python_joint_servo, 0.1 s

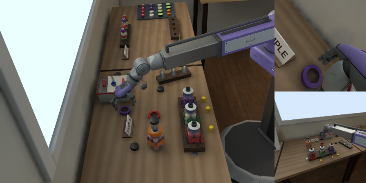R joints 6 85 243 0 -49 0, 878 -70 39, -1 1 -100, 99 -11 -1, 74, tips 15 3 122, 24 92 122, 6 92 123, -8 31 78, -18 32 70. Torso joints 684. Base. Camera 1130 1054 1071, -21 -74 -64, -93 34 -9
arm.servo_j([0.104, 1.485, 0.243, 0.001, -0.848, 0.007])
arm.gripper.move(0.074)
arm.move_thumb(0.015, 0.003, 0.122)
arm.move_index(0.024, 0.092, 0.122)
arm.move_middle(0.006, 0.092, 0.123)
arm.move_ring(-0.008, 0.031, 0.078)
arm.move_little(-0.018, 0.032, 0.070)
torso.move(0.684)
base.move(0.000, 0.000, 0.000)

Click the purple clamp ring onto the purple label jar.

arm.servo_j([0.103, 1.479, 0.243, -0.002, -0.839, 0.011])
arm.move_ring(-0.008, 0.031, 0.077)
